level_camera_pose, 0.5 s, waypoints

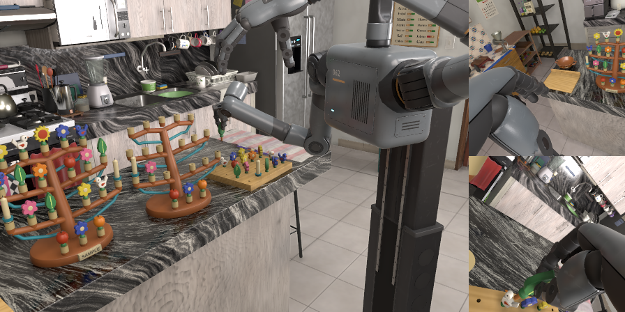R -68 495 1712, -2 96 27, -45 -25 86, 0, tips 17 35 124, 25 59 125, 6 44 68, -13 41 60. L 34 102 754, -10 94 33, 99 7 11, 96, tips 17 13 122, 29 -106 123, 6 -107 125, -18 -107 121. Base. Camera 743, -1 35 94, 100 3 0
R483624678498596527455475586000t500500500i500500500m500500500r500500500 L508526439490594533599507511096t500500500i500500500m500500500r500500500 B500500500

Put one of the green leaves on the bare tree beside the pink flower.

R473619633499597526458476587000t502507498i499493498 L509526439490594533599507511096
